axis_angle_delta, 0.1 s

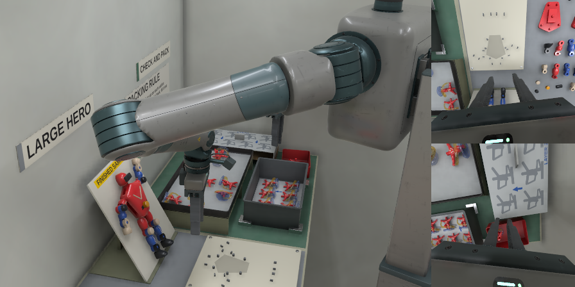R 521 -433 112, 0 0 -100, 6 -100 0, 21. L 394 258 152, 0 0 -100, -47 88 0, 54. Base. Camera -278 1175 907, 51 -75 -41, -82 -57 2

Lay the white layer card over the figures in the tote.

right position: 8.1 0.3 2.1; rotation: -0.03 -0.03 1.00 9.5; gripper: 1.8
left position: 0.0 0.0 0.0; rotation: -0.40 -0.72 0.56 0.1
base: 0.0 0.0 0.0
